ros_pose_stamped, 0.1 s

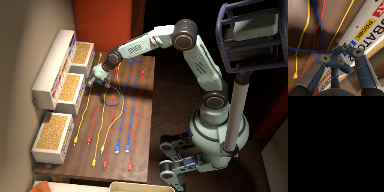R 594 -83 57, 53 -2 -85, 85 -3 53, 21, tips 0 28 103, 13 2 142, -14 2 143. Base. Camera 346 938 1129, -2 -67 -74, -100 -5 7
pose: {position: {x: 0.5942, y: -0.0831, z: 0.0568}, orientation: {x: 0.693, y: 0.667, z: 0.189, w: 0.199}}
gripper: {position: 0.0209}
thumb: {thumb_x: 0.0000, thumb_y: 0.0281, thumb_z: 0.1027}
index: {index_x: 0.0133, index_y: 0.0020, index_z: 0.1424}
middle: {middle_x: -0.0137, middle_y: 0.0022, middle_z: 0.1427}
base: {forward: 0.0000, left: 0.0000, turn_left: 0.000}

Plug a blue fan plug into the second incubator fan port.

pose: {position: {x: 0.5992, y: -0.0688, z: 0.0402}, orientation: {x: 0.687, y: 0.662, z: 0.204, w: 0.219}}
gripper: {position: 0.0059}
thumb: {thumb_x: 0.0000, thumb_y: 0.0280, thumb_z: 0.1022}
index: {index_x: -0.0076, index_y: 0.0000, index_z: 0.1306}
middle: {middle_x: 0.0072, middle_y: -0.0011, middle_z: 0.1308}
base: {forward: 0.0001, left: 0.0000, turn_left: 0.000}
